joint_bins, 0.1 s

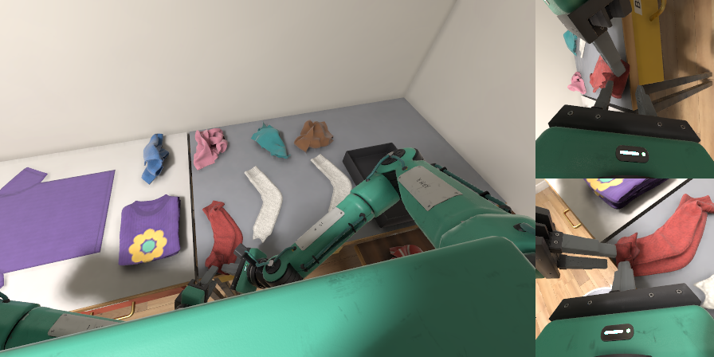R joints 57 24 -123 121 -15 -52 80, 326 62 820, 39 66 -64, 87 -50 1, 0. L joints 44 44 -125 129 -41 -73 10, 309 104 820, 72 -40 -56, -49 27 -83, 42. Torso joints 730. Base. Head -12 54. Camera 125 -14 1512, 57 -12 -81, -21 -98 0

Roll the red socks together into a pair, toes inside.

128 128 128 128 128 128 128 0 129 128 129 129 132 128 126 98 128 128 128 128 128 128
